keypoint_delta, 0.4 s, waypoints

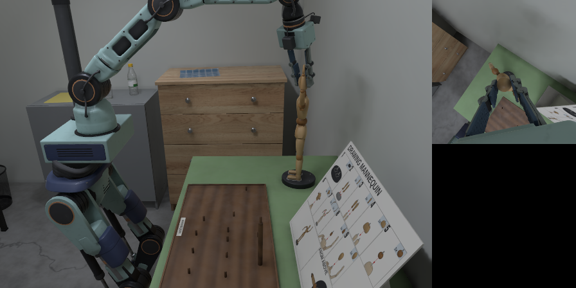R 274 256 1131, 25 94 22, 70 -2 -72, 33. Base. Camera 630, -2 38 92, 100 4 0

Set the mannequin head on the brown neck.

R500501500487500514513499486
